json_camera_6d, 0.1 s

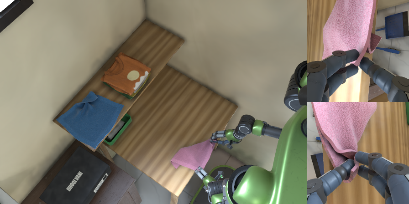R 329 204 1704, -75 21 63, -58 -67 -47, 0, tips 0 -11 147, 12 5 147, -12 5 149. L 244 369 1661, -38 -35 86, 55 66 51, 0, tips 0 10 147, 12 -7 147, -12 -6 148. Base. Camera 2493, -4 -44 -90
{"right": {"position": [0.329, 0.204, 1.704], "rotation": [-0.323, 0.716, -0.619, -0.582, -0.666, -0.466], "gripper": 0.000, "thumb": [0.000, -0.011, 0.147], "index": [0.012, 0.005, 0.147], "middle": [-0.012, 0.005, 0.149]}, "left": {"position": [0.244, 0.369, 1.661], "rotation": [0.745, -0.664, 0.062, 0.548, 0.662, 0.511], "gripper": 0.000, "thumb": [0.000, 0.010, 0.147], "index": [0.012, -0.007, 0.147], "middle": [-0.012, -0.006, 0.148]}, "base": [0.000, 0.000, 0.000]}

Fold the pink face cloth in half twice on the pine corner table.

{"right": {"position": [0.333, 0.195, 1.697], "rotation": [-0.313, 0.724, -0.614, -0.555, -0.664, -0.501], "gripper": 0.000, "thumb": [0.000, 0.006, 0.139], "index": [0.012, -0.006, 0.142], "middle": [-0.012, -0.010, 0.142]}, "left": {"position": [0.230, 0.358, 1.638], "rotation": [0.747, -0.662, 0.066, 0.541, 0.662, 0.518], "gripper": 0.000, "thumb": [0.000, -0.009, 0.138], "index": [0.012, 0.006, 0.142], "middle": [-0.012, 0.008, 0.141]}, "base": [0.000, 0.000, 0.000]}
